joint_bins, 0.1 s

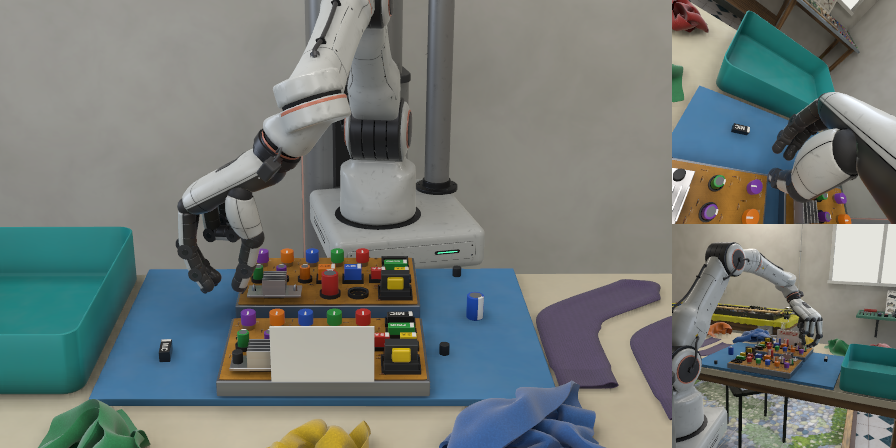R joints 21 31 74 -67 102 74, 588 -344 105, -2 2 -100, -51 -86 -1, 23, tips 21 45 176, 33 88 178, 9 89 178, -14 56 93, -30 55 85. Torso joints 363. Base. Camera 1850 -422 684, -91 17 -37, 19 98 -1

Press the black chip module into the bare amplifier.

134 131 125 134 110 117 43 128 128 128 128 128 128 128 128 128 128 128 128 128 128 128 128 128 128 128
